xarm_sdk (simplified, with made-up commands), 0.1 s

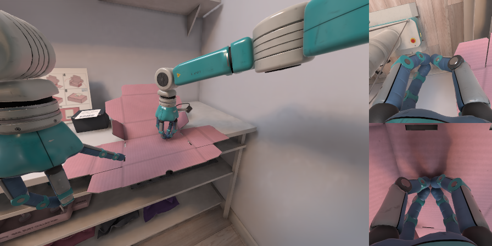R 593 -123 816, 8 8 -99, -72 69 0, 6, tips 0 -10 123, 9 0 123, 0 10 123, -10 0 123. L 365 102 864, 0 5 -100, 83 56 3, 4, tips 0 9 123, 9 0 123, 0 -9 123, -100 0 105. Base. Head -21 23. Camera 161 -33 1053, 86 -33 -39, -36 -93 0
right.set_servo_cartesian([592.6, -123.0, 815.5, 180.0, 6.3, -133.9])
right.set_gripper_position(44)
right.move_thumb(0.0, -9.7, 123.0)
right.move_index(9.3, 0.0, 122.8)
right.move_middle(0.0, 10.2, 123.1)
right.move_ring(-10.2, 0.0, 122.9)
left.set_servo_cartesian([365.3, 102.0, 864.0, 178.5, -2.4, 124.0])
left.set_gripper_position(28)
left.move_thumb(0.0, 8.7, 123.5)
left.move_index(9.1, 0.0, 123.4)
left.move_middle(0.0, -8.9, 123.2)
left.move_ring(-99.7, 0.0, 105.1)
base.move(0.0, 0.0, 0.0)
head.move(-21.3, 23.2)

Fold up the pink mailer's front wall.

right.set_servo_cartesian([589.1, -122.5, 800.8, 179.3, 5.9, -133.7])
right.set_gripper_position(83)
right.move_thumb(0.0, -11.6, 124.8)
right.move_index(32.7, 0.0, 130.3)
right.move_middle(0.0, 13.5, 124.2)
right.move_ring(-10.0, 0.0, 123.7)
left.set_servo_cartesian([333.8, 80.8, 832.0, 179.8, 3.3, 131.4])
left.set_gripper_position(24)
left.move_thumb(0.0, 8.8, 123.0)
left.move_index(9.2, 0.0, 122.7)
left.move_middle(0.0, -9.3, 123.3)
left.move_ring(-99.5, 0.0, 105.4)
